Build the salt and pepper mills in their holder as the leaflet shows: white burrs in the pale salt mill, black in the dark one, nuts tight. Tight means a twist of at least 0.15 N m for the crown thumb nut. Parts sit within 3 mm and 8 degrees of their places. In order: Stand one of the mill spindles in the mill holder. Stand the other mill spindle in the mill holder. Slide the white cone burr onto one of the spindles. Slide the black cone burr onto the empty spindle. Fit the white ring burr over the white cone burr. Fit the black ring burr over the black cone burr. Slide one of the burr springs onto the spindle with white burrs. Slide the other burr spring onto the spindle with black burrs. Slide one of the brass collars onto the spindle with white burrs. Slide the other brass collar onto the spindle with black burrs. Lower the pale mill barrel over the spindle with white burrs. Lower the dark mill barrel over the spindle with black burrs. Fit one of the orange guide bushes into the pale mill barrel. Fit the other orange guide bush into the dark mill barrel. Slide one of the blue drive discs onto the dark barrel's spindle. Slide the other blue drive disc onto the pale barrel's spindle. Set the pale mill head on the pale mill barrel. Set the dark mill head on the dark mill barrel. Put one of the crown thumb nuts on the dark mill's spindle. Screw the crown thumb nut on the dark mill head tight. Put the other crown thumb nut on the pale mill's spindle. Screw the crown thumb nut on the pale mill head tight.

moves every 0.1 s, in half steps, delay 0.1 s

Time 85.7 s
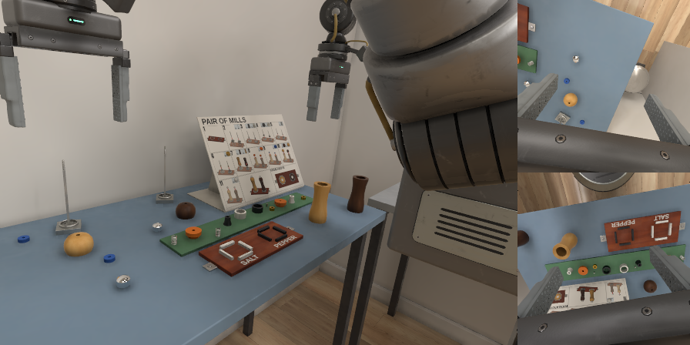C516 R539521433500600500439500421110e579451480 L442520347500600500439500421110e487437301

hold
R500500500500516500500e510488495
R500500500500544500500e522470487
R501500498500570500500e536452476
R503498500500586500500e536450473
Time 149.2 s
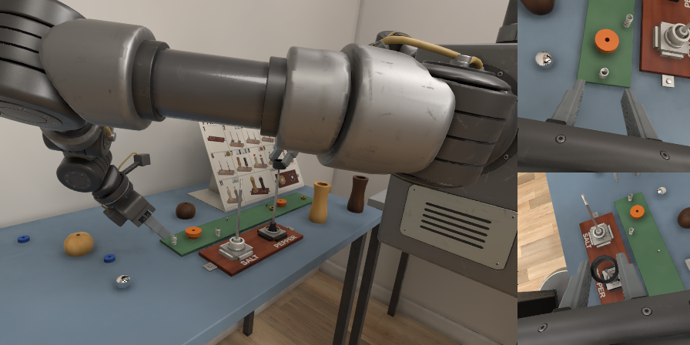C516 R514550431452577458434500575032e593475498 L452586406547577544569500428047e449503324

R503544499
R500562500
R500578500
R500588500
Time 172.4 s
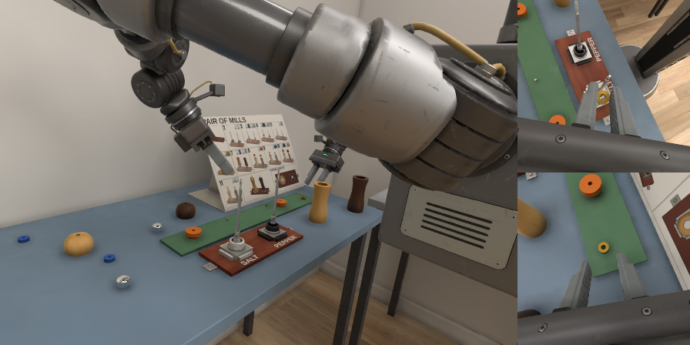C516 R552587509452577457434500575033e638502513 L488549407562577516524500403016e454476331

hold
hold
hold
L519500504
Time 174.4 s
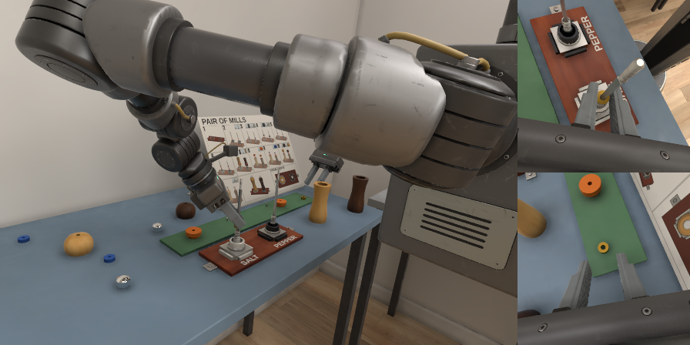C516 R552587509452577457434500575033e638502513 L496580409562577515524500403016e451494341

L500504500
hold
hold
hold
R484506484 L500500500500500500515
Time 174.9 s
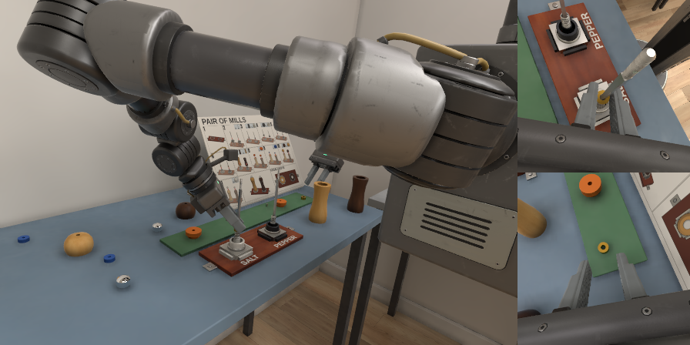C516 R552587509452577457434500575033e638502513 L496582409562577515524500403016e451495341

R467514470 L500500500500500500514
R461528466
R468536473 L498500499
R481536485
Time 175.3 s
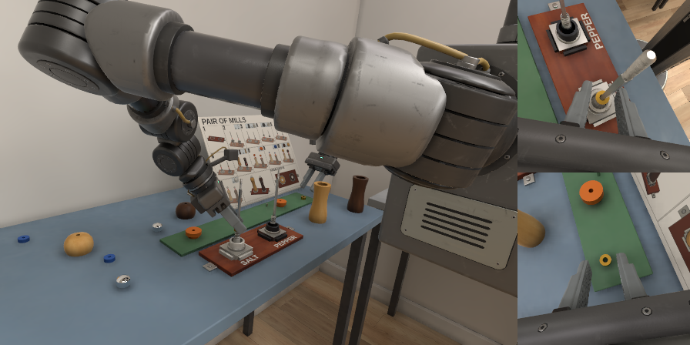C516 R546591504452577457434501575033e632506513 L496582409562577515524500403030e451495341

R495528494
R501516498
hold
R500500500502500501500
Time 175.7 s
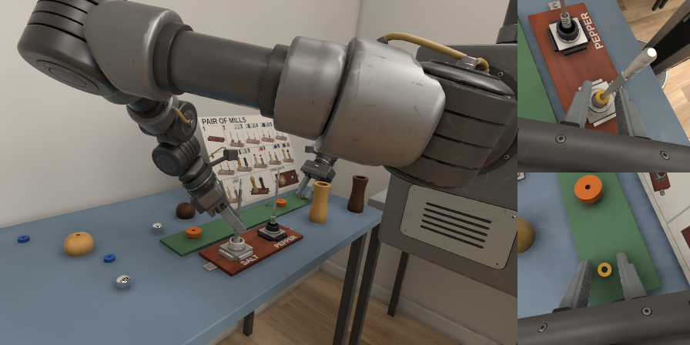C516 R544596503452577457434501575033e630508513 L496581409562577515524500403030e451495341

hold
hold
R501500498500500500477
hold
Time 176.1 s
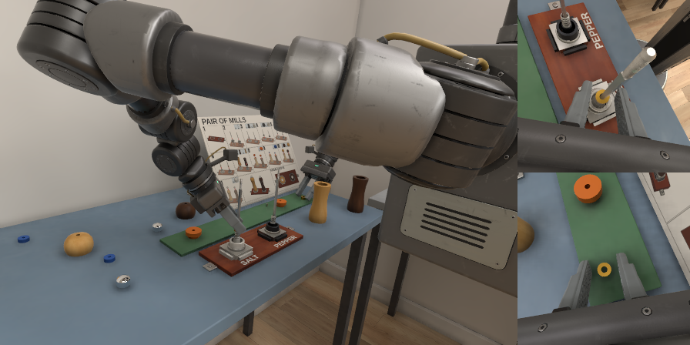C516 R544596503452577458434500575033e631508513 L496582409562577515524500403030e451495341

hold
R500498500
hold
hold
R500500500
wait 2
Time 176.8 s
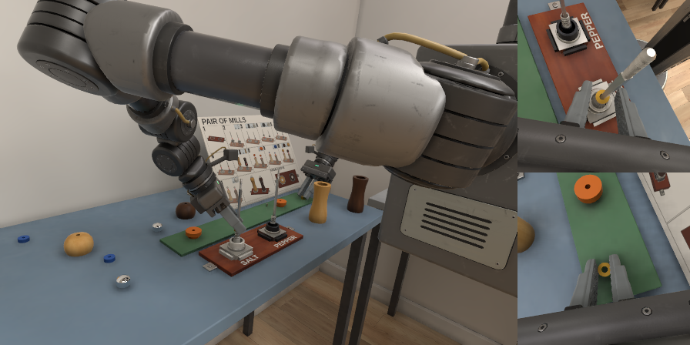C516 R544595503452577458434500575016e631508513 L496582409562577515524500403030e451495341

R499476497 L486488495
R497450493 L472472491
R491424474 L458454480500498500500
R486414449 L451444469
